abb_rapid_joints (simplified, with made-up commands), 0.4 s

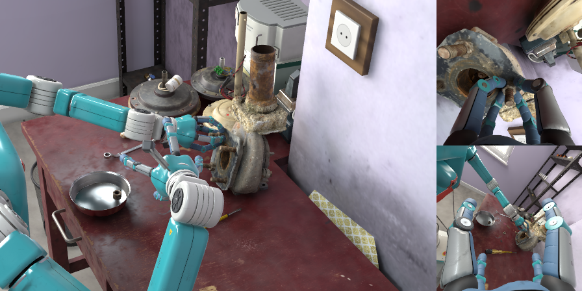R joints 32 54 22 117 -57 85 -102, 372 -269 377, 16 94 -29, 96 -23 -19, 126, tips 0 -73 123, 72 0 123, 0 72 123, -72 0 123. L joints 58 23 -55 80 -5 -49 -7, 686 51 121, 93 -23 -30, 16 96 -24, 21, tips 0 19 124, 17 0 124, 0 -16 124, -14 0 124. Torso joints 371. Camera -99 -1242 1227, 41 68 -60, 87 -49 5
T_ROB_R: MoveAbsJ [32.0,54.4,22.2,116.6,-56.8,85.1,-102.1], v10, fine, tool0;
T_ROB_R: g_MoveTo 126.1;
T_ROB_R: Set_thumb [0.0,-72.5,123.2];
T_ROB_R: Set_index [72.4,0.0,123.3];
T_ROB_R: Set_middle [0.0,72.4,123.3];
T_ROB_R: Set_ring [-72.4,0.0,123.3];
T_ROB_L: MoveAbsJ [58.3,23.2,-55.0,80.0,-5.4,-49.0,-7.0], v10, fine, tool0;
T_ROB_L: g_MoveTo 21.5;
T_ROB_L: Set_thumb [0.0,18.9,123.8];
T_ROB_L: Set_index [17.0,0.0,124.2];
T_ROB_L: Set_middle [0.0,-16.0,124.4];
T_ROB_L: Set_ring [-14.5,0.0,123.9];
Set_torso [370.8];

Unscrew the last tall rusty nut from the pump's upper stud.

T_ROB_R: MoveAbsJ [32.0,54.4,22.2,116.7,-56.8,85.1,-102.0], v10, fine, tool0;
T_ROB_L: MoveAbsJ [50.0,14.9,-39.4,79.5,-8.3,-47.6,16.5], v200, fine, tool0;
T_ROB_L: g_MoveTo 0.9;
T_ROB_L: Set_thumb [0.0,7.7,118.8];
T_ROB_L: Set_index [1.0,0.0,115.9];
T_ROB_L: Set_middle [0.0,-0.6,116.4];
T_ROB_L: Set_ring [-1.2,0.0,116.1];
